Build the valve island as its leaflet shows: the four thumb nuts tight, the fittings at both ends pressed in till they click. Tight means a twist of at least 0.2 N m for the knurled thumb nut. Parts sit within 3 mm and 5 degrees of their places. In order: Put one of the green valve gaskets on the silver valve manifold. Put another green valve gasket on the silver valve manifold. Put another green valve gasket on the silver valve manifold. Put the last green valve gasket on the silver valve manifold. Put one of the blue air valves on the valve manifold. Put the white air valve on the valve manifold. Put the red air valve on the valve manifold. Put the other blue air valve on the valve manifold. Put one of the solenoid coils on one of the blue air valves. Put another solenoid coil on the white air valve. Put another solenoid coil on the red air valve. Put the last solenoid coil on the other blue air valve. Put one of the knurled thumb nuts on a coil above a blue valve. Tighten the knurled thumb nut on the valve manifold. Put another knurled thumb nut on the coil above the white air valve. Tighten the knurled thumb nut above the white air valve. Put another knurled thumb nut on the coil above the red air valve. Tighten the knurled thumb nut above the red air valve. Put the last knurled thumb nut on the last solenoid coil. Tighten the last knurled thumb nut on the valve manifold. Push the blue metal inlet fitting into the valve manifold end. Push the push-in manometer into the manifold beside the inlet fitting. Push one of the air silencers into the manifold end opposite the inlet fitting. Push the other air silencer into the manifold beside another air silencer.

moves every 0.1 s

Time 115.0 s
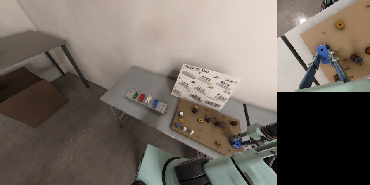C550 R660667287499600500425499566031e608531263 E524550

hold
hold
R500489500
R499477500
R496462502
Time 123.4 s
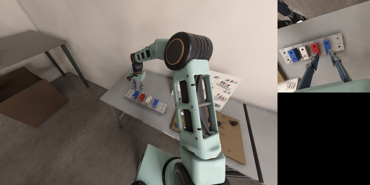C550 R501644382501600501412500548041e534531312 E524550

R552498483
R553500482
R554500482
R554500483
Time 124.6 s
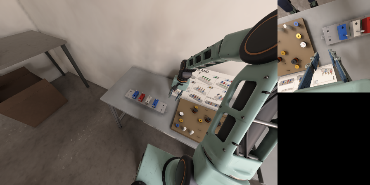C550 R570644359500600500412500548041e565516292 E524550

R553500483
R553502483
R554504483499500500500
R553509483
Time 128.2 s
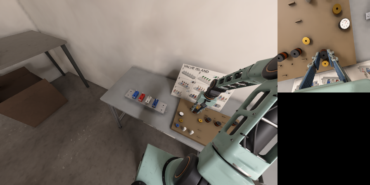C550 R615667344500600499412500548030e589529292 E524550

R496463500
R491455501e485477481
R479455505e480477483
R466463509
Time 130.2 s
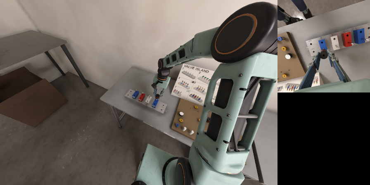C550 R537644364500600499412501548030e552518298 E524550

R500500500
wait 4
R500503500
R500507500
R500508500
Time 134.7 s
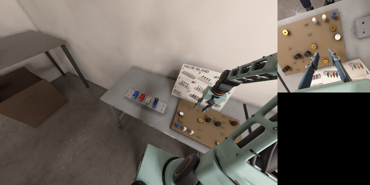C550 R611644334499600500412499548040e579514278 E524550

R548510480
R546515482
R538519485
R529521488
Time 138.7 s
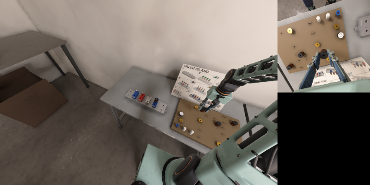C550 R610642335500600499412500548030e579514276 E524550

R448499522
R449500522
R448500522
R448500522
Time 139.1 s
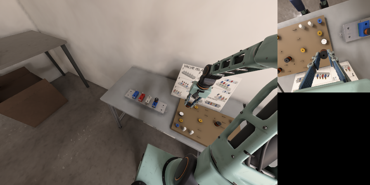C550 R587641344500600499412501548030e570512281 E524550

R448500522
R449500522e486503512
R448500523e487504513
R447500522
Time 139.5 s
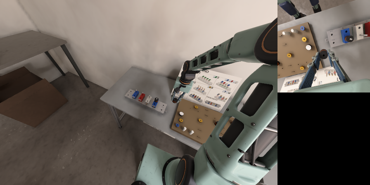C550 R568641353500600499412501548030e563513287 E524550

R447500522
R448500522
R448500522
R449499522
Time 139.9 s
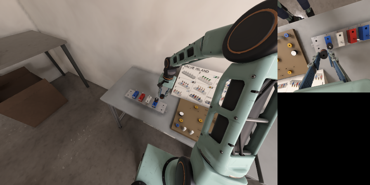C550 R543641363500600499412501548030e555516295 E524550

R449500522
R454501520
R463502516
R477505510
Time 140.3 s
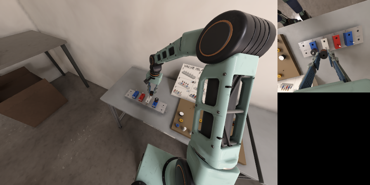C550 R526642371501600499412501548030e547521303 E524550

R489509504
R497507501
hold
hold
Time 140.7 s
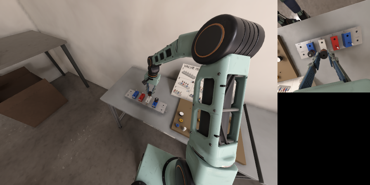C550 R523644372500600499412500548030e546523305 E524550

hold
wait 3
R500503500
R500506501
R500508501
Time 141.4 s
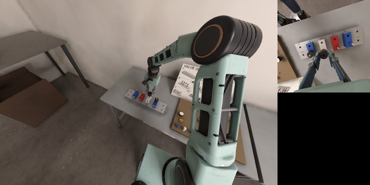C550 R523646372500600499412500548030e546523305 E524550

R500506500
R500503500
R500501500
hold
hold
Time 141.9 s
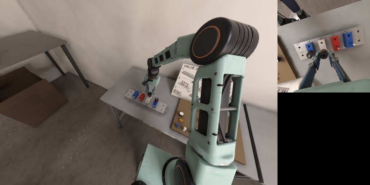C550 R523647372500600499412500548030e545524306 E524550

R500506500
R500513500
R500518500
R500517500
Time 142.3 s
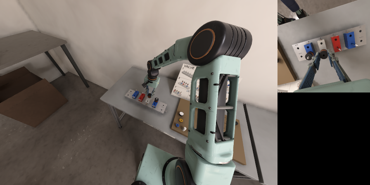C550 R523651372500600499412501548030e545526309 E524550

R500513500
R500508499
R500503500
R500501500
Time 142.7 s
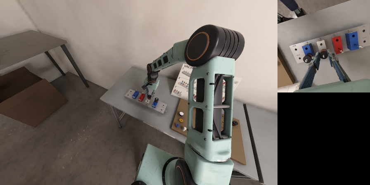C550 R523656372500600499412500548030e545528310 E524550

hold
hold
R500500500500500500514
R500500500500500500510
hold
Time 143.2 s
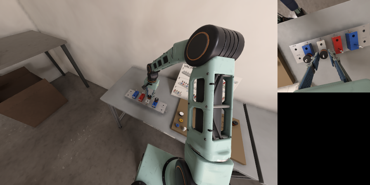C550 R523656372500600499412500548040e545528310 E524550

hold
hold
hold
R500490500
R502479499
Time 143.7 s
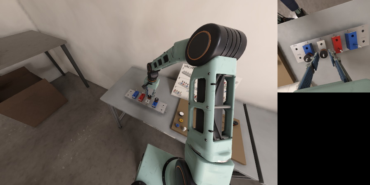C550 R523655372500600499412501548040e545527309 E524550

R509471496e509485484
R519471491e514482480
R534481486
R546493480
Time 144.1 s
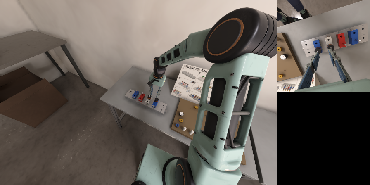C550 R534644367500600500412500548040e550520301 E524550

R551500478
R553500477
R551500477
R551500478
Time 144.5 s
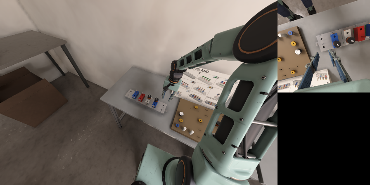C550 R556644357500600500412500548040e559515293 E524550

R551500478
R552500478
R552500477
R552500477
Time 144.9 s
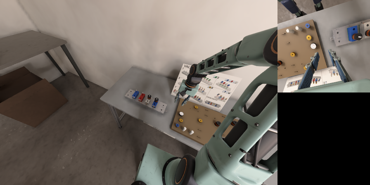C550 R576644349499600500412500548040e567513286 E524550

R551500477
R551500477e520501485
R551500478
R553500477
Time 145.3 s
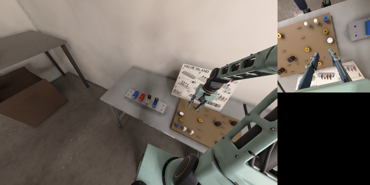C550 R601643338499600500412499548040e575513279 E524550

R552500477
R552500477
R552502477
R551504478
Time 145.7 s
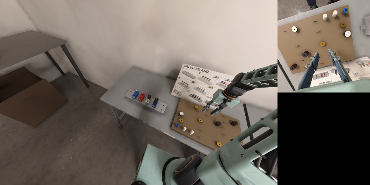C550 R623644328499600500412499548040e584516275 E524550

R551509478
R548514479
R540519482
R531522486
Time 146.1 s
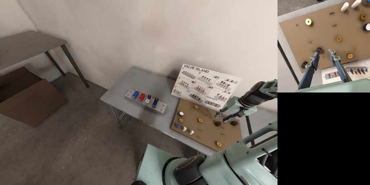C550 R642651320499600500412499548040e595522273 E524550

R520519492
R512513496
R505507498
R502502499
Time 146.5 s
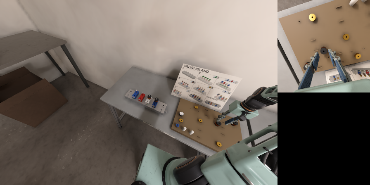C550 R647656318499600500412499548040e600527273 E524550

hold
hold
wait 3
R500508500
R500515500
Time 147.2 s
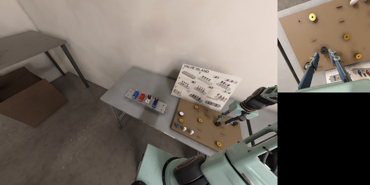C550 R647657318500600500412500548040e601527273 E524550

R500519500e510510502
R500519500
R500517500
R500513501
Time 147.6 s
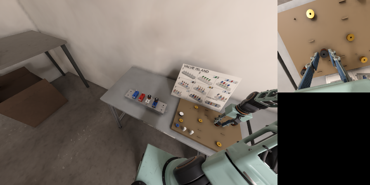C550 R647665318499600500412500548040e604532275 E524550

R500507500
R500502500
hold
hold
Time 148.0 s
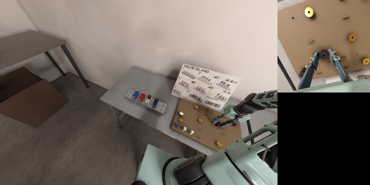C550 R647667318500600500412500548040e605533275 E524550

R500500500500500500481
hold
hold
hold
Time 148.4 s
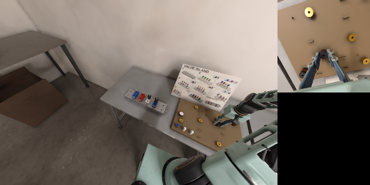C550 R647667318500600500412500548029e605533275 E524550

hold
hold
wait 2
R500489500
R499477500
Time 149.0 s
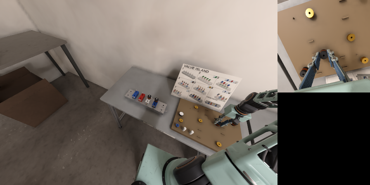C550 R647664318500600500412500548029e604532275 E524550

R497463501
R491455503
R479456509
R467464515
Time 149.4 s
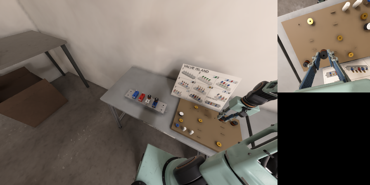C550 R642648320500600500412500548029e595522271 E524550

R458477519
R453489522
R450497523
R450499523
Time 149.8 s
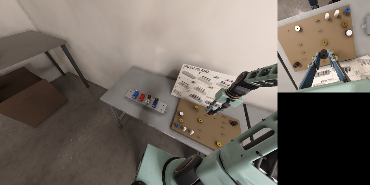C550 R620642330500600499412500548029e583515274 E524550

R449500523
R450500523
R450500523
R450500523
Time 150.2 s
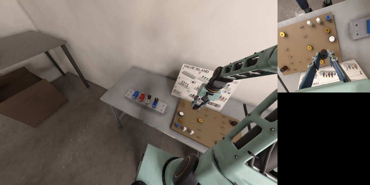C550 R598641339500600499412501548029e575513279 E524550

R450500522e486499510
R449500523
R450500522
R449500523
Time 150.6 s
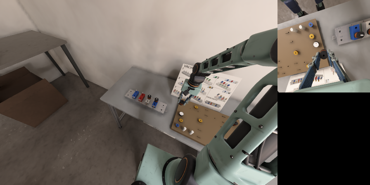C550 R576642349500600499412501548029e568513284 E524550

R449500523
R451500522
R450499522
R449499523
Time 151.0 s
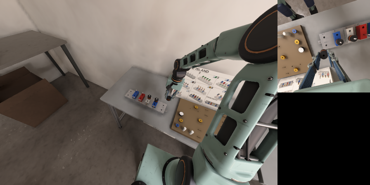C550 R555641359500600499412501548029e560514291 E524550

R449500523
R450500523
R449500522
R451500522e483512519
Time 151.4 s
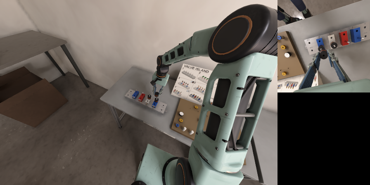C550 R536641367500600499412501548029e551519299 E524550

R450500523e482514519
R451500522e480515519
R456501519e481515516
R464502516
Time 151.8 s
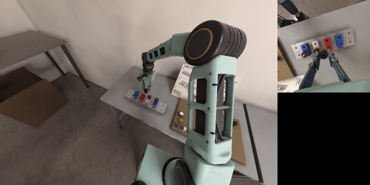C550 R513642377501600499412501548029e543525308 E524550

R478506510
R489508505
R497506502
hold
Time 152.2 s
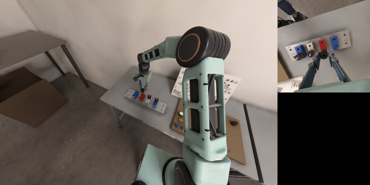C550 R508644380500600499412501548029e539529311 E524550

hold
hold
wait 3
R500504500
R500507500
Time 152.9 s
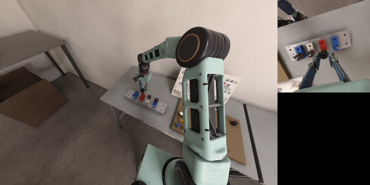C550 R508645380500600499412500548029e539529312 E524550

R500508500
R500506500
hold
R500501500
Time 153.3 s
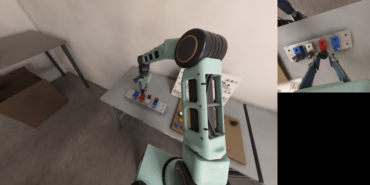C550 R508648380500600499412500548029e539530312 E524550

hold
hold
R500506500
R500513500
R500518500
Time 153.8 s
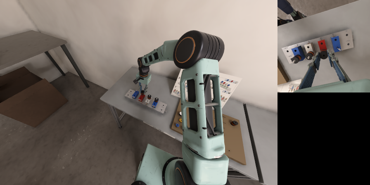C550 R508650380500600499412501548029e539531314 E524550

R500517500
R500513500
R500508500
R500503500
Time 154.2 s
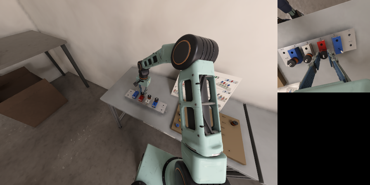C550 R508656379500600499412501548029e538534316 E524550

hold
R501500500
hold
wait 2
R500500500500500500514
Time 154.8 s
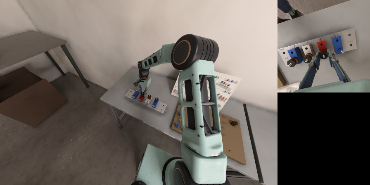C550 R509656379500600499412500548029e539534316 E524550

R500500500500500500511
hold
hold
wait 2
R500490500
